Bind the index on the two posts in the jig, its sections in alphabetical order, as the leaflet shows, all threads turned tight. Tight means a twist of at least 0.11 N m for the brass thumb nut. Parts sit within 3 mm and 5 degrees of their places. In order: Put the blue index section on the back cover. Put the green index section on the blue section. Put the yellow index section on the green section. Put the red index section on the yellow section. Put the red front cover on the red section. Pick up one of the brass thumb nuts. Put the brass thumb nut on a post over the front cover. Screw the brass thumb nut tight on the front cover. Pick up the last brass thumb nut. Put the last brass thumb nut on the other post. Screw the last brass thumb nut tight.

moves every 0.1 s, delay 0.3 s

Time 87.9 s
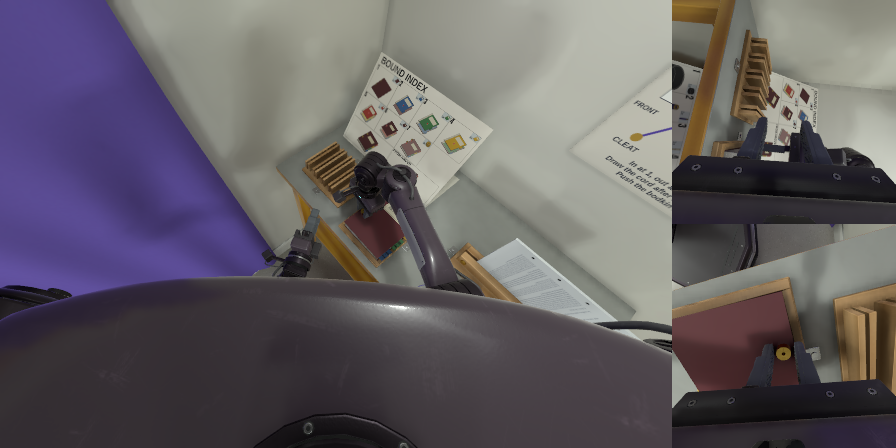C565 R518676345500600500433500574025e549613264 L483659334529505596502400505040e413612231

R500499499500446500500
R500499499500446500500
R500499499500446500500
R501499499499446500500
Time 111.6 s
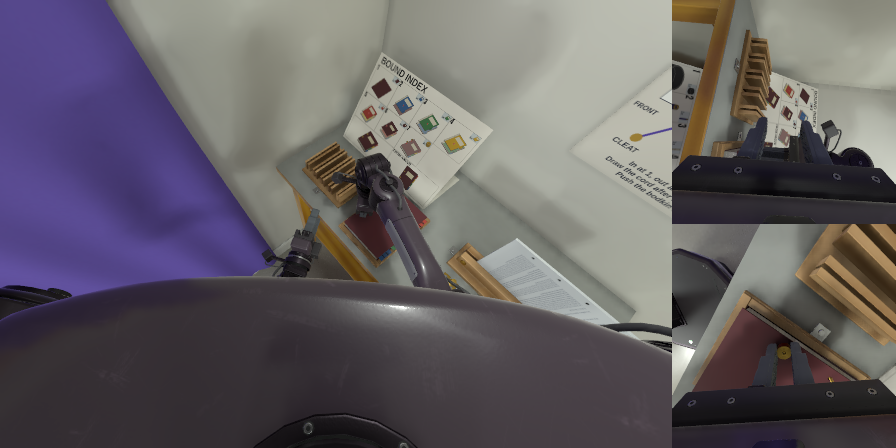C565 R518676345500600500537500593016e545614258 L483659334529505596502400505040e413612231

R500499498500518500500
hold
R500499499500502500500
hold
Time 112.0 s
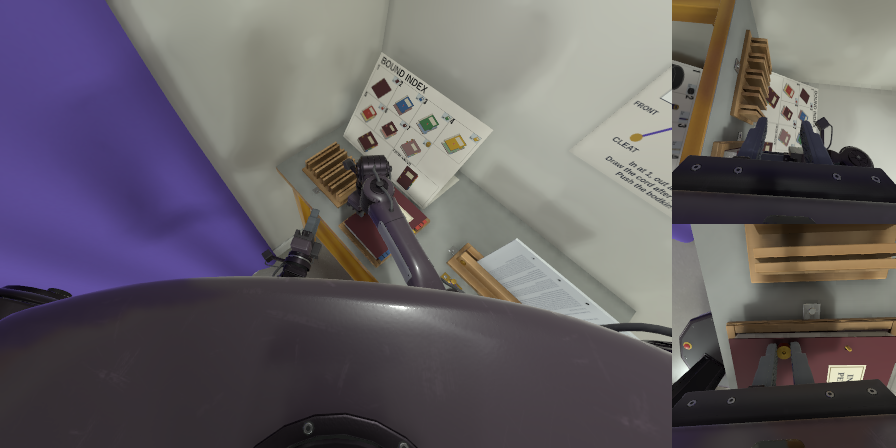C565 R518676345500600500576500564016e544614258 L483659334529505596502400505040e413612230

R500499499500500500520
hold
hold
hold
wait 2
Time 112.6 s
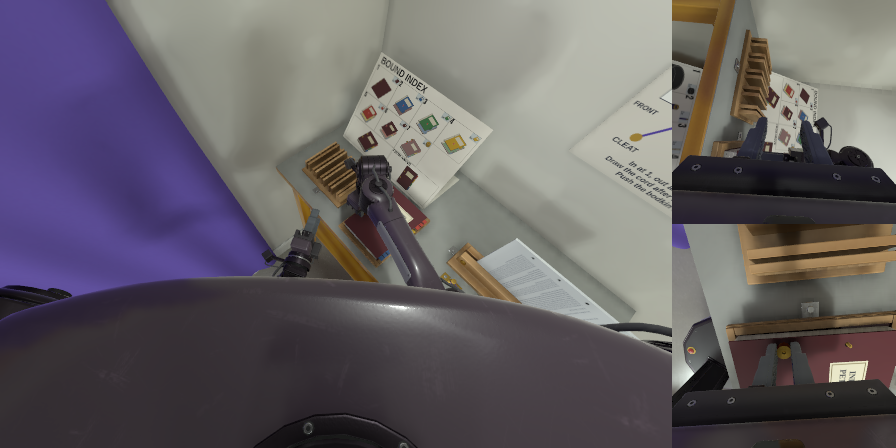C565 R518676345500600500577500564016e543614258 L483659334529505596502400505040e413612231

hold
R501494499
R500487499
R500481499
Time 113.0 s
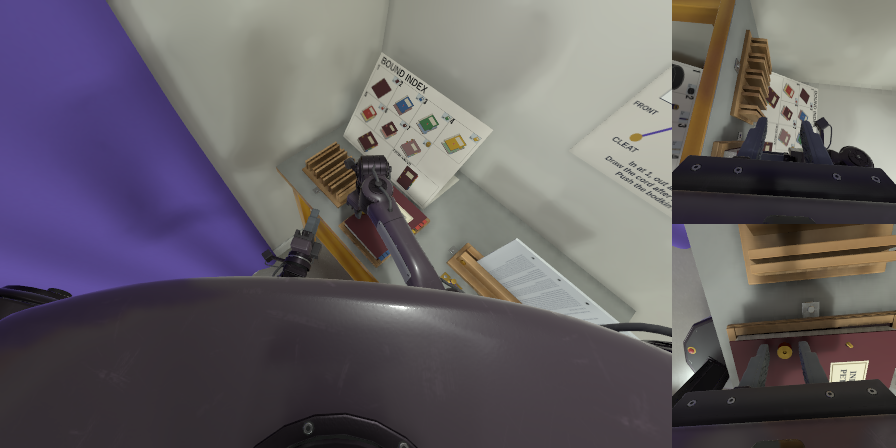C565 R518676345500600500577500563036e543614259 L483659334529505596502400505040e413612231

R501478499
R501480499
R500485499
R500492499
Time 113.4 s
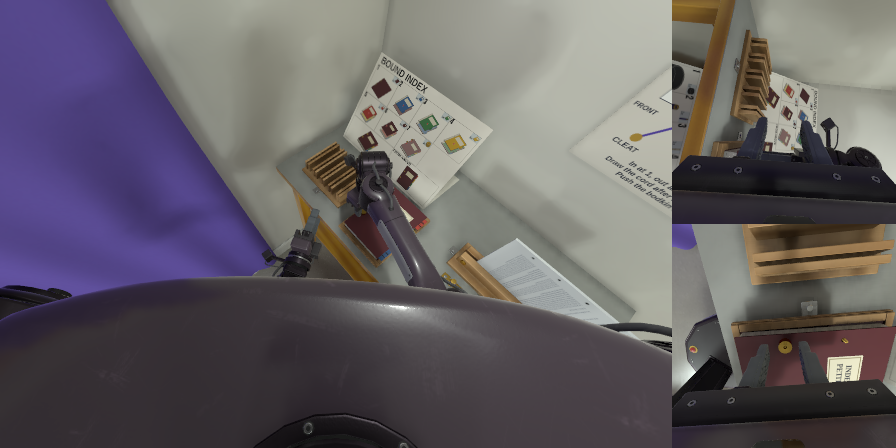C565 R518670345500600500577500564036e545614259 L483659334529505596502400505040e413612231

hold
hold
R510500498500493500500
R520500498500484500500
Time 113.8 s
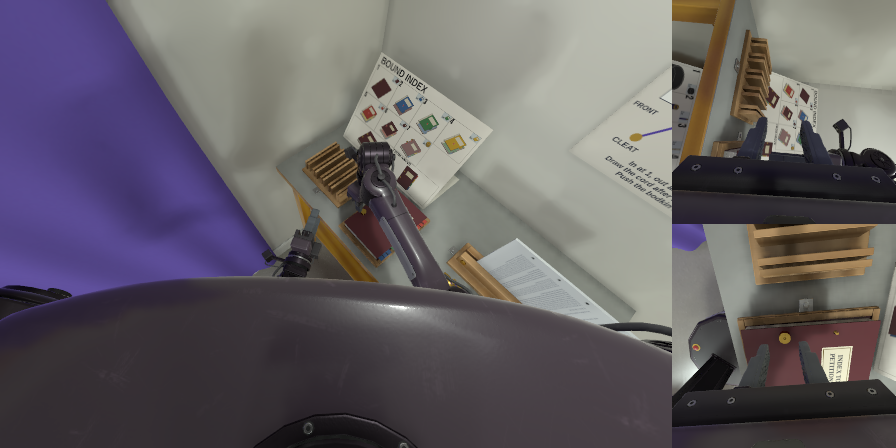C565 R518665345500600500577500563036e546614259 L483659334529505596502400505040e413612231

R532500497500475500500
R541500497500467500500
R548500496500460500500
R553500496500456500500
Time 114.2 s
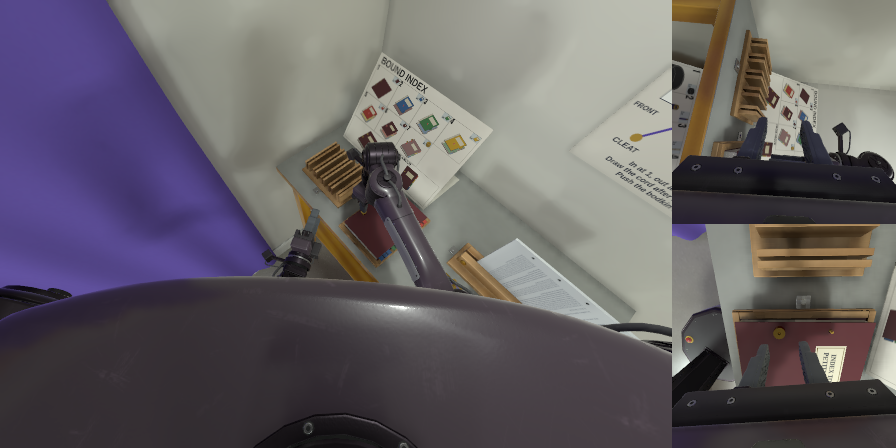C565 R524665344500600500566500575036e548615257 L483659334529505596502400505040e413612231

R554501495500455500500
R554500496500455500500
R554501496500455500500
R554500496500455500500
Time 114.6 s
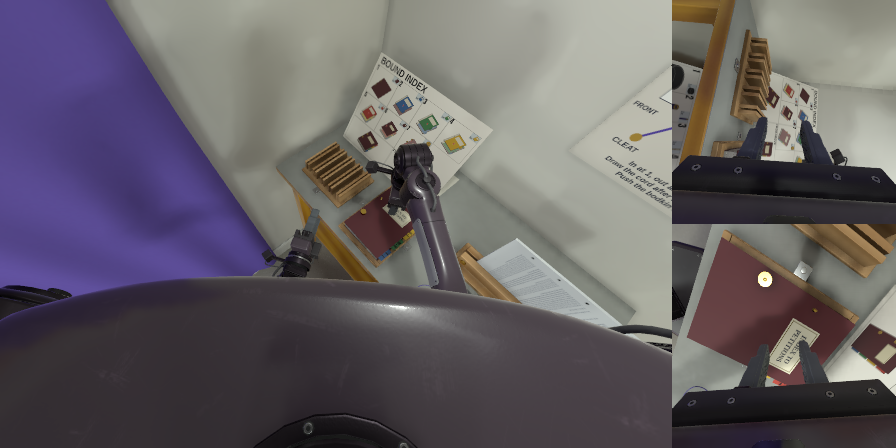C565 R545665343500600500510500600036e551616252 L483659334529505596502400505040e413612231

R554500496500455500500
R554500496500455500500
R554500496500454499500
R554500495500454499500e522492519
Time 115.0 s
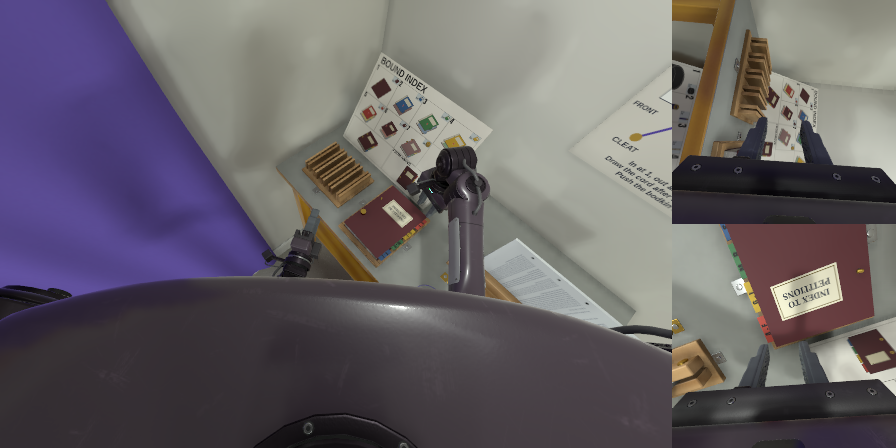C565 R569666341500600500444500583036e554616254 L483659334529505596502400505040e413612231

R553500494500454500500
R553501492500454500500
R552503487500453499500
R550503481500452500500
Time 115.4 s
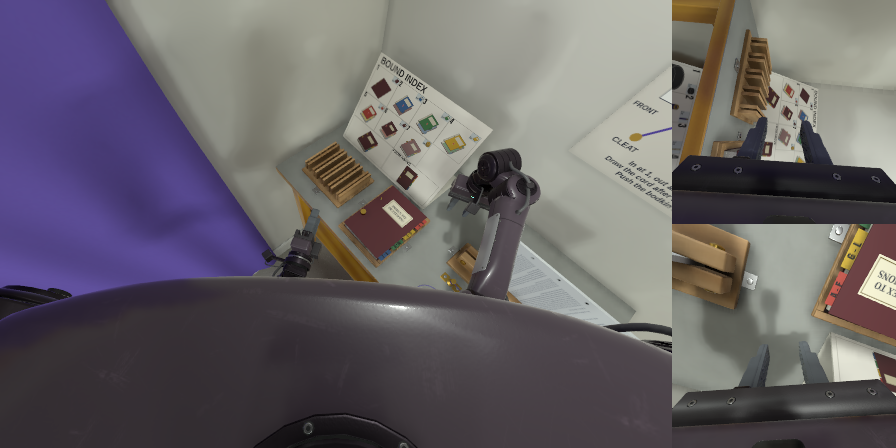C565 R593666339500600500404500527036e562613261 L483659334529505596502400505040e413612231

R547504475500452500500e534491497
R545505471500453500500e529494489
R542507467500454500500e524496484
R539507465500455499500e522497481
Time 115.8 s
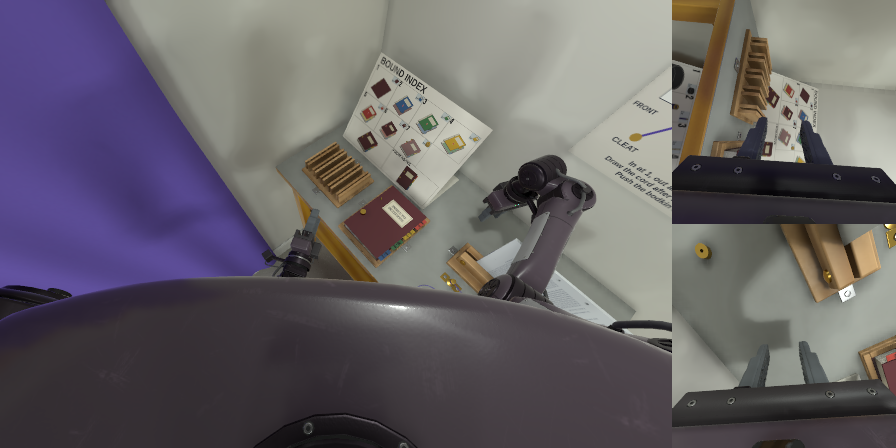C565 R616668333500600500410500457036e577609263 L483659334529505596502400505040e413612231

R534506467500458499500e521496481
R529505471500464500500e521493484
R522504478500473500500e520492487
R515502485500482499500
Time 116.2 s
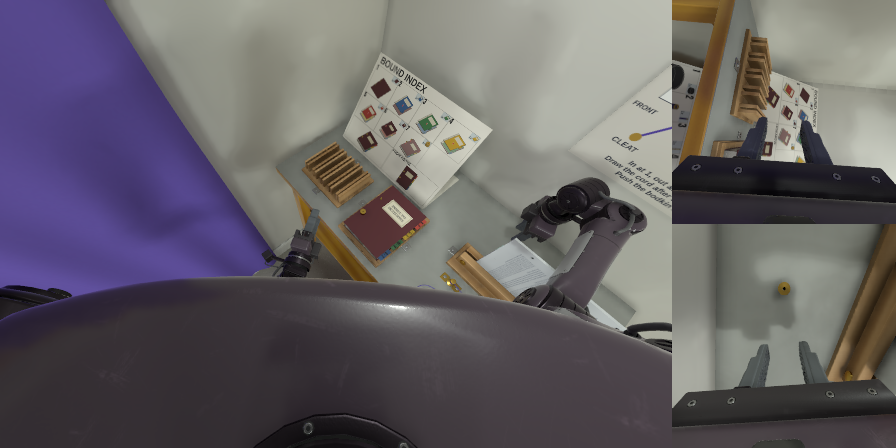C565 R634672319500600500459500409036e586607255 L482659334529505596502400505040e412612231

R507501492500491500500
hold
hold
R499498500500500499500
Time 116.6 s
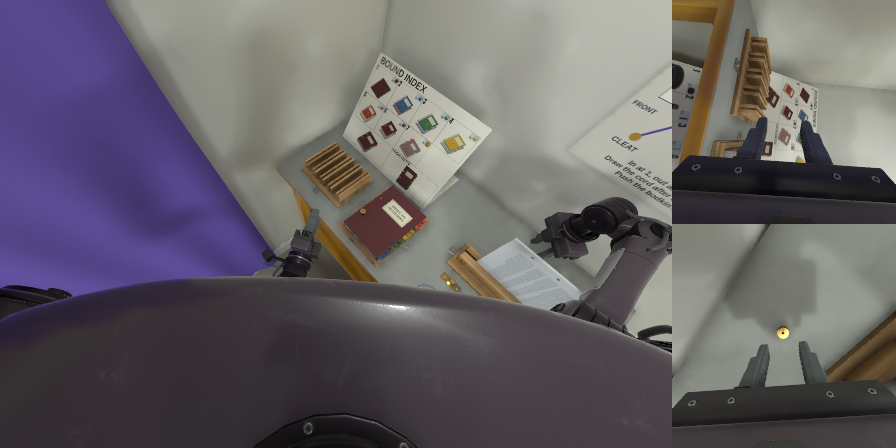C565 R643674311500600500494500400036e593604251 L482659335529505596502400505040e412612231

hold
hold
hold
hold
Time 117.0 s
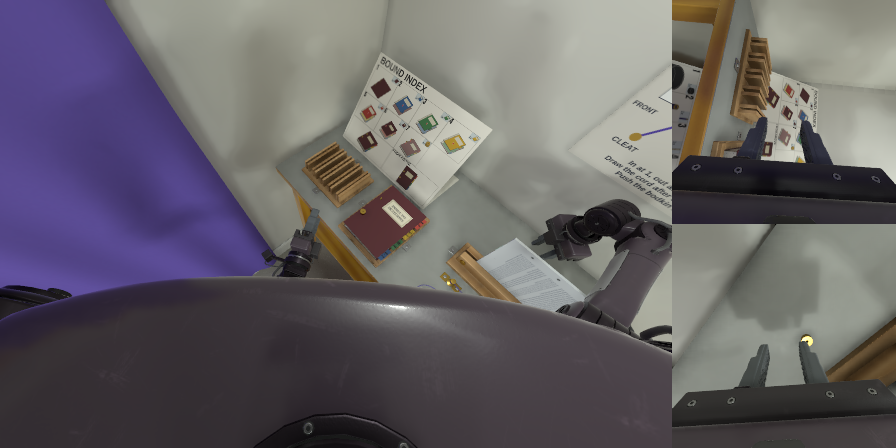C565 R643674311500600500495500400036e593604251 L482659335529505596502400505040e412612231

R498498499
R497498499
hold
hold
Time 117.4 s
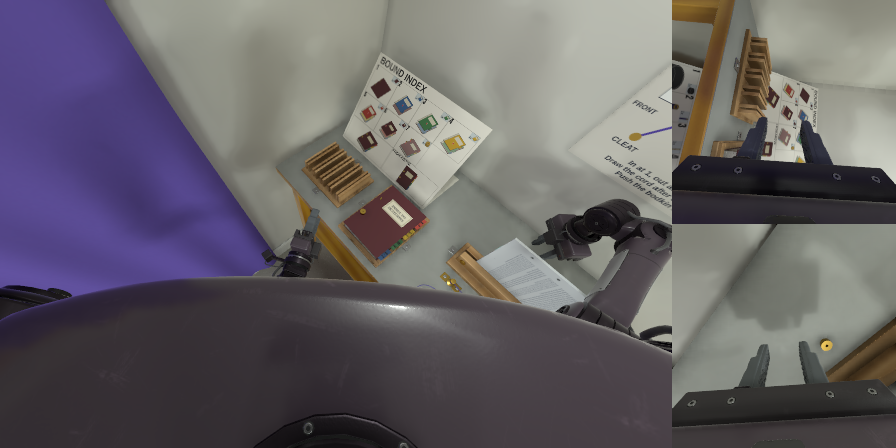C565 R643674311500600500495500400036e593604251 L482659335529505596502400505040e412612231

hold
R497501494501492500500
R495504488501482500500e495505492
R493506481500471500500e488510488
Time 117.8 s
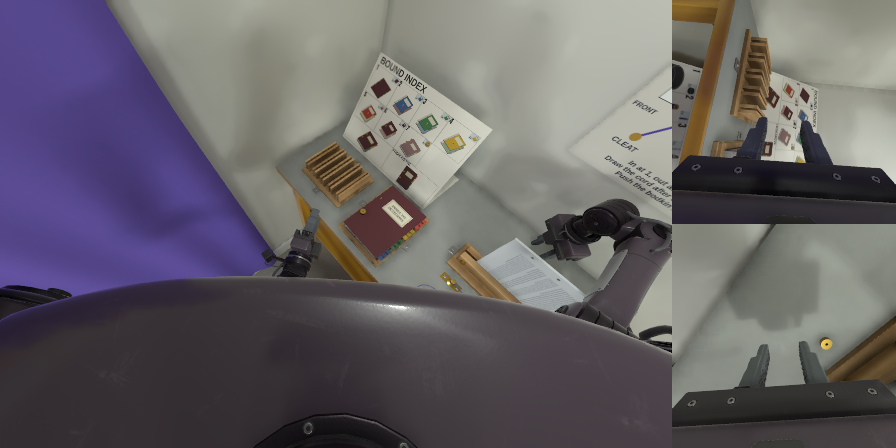C565 R643673311500600500495500400036e592604251 L482659334529505596502400505040e412612231

R491508476500463500500e486511484
R490509474500460500500e486510482
R491509475500462500500e487509482
R493507480500470500500e490506486
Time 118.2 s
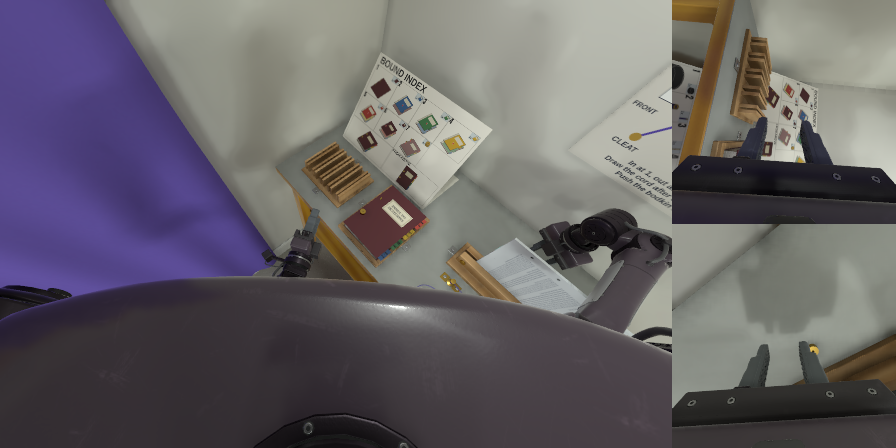C565 R640676303500600500535500406036e588608245 L482659334529505596502400505040e412612231

R495505487500479500500e494504491
R497502494500489500500e498502496
hold
R499498499
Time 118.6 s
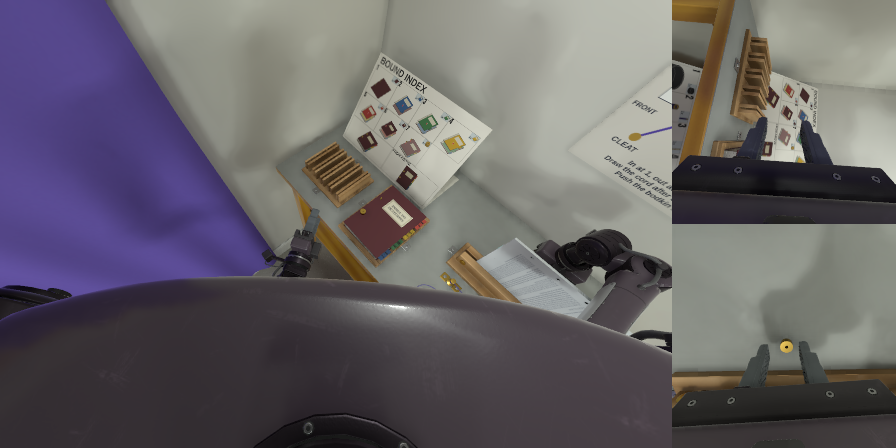C565 R637680295500600500573500432036e584611239 L482659335529505596502400505040e412612231

hold
hold
hold
R499500499 L499497499
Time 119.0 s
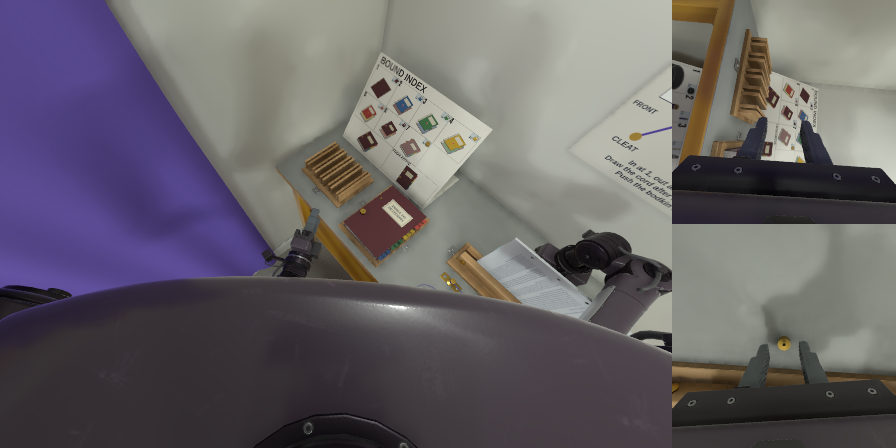C565 R637680294500600500575500434036e584611238 L482659335529505596502400505040e412612231

Re502493496 L499494499e501494501
Re504487494 L499490499e502489501
R500499500e505483493 L499486499e502486501
Re504482494 L499484499e501485501
Re504480495 L499482500e501483501
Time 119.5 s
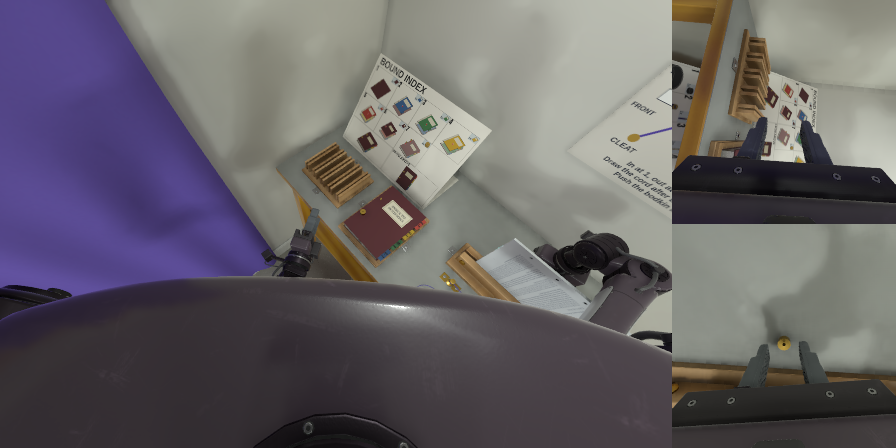C565 R637683294500600500575500434036e584611237 L482659335529505596502400505040e412612231

Re505478496 L499481500e501481501
Re505478497 L499481499e501481500
Re504479499 L499481499e501482500
Re503481500 L499482499e501483500
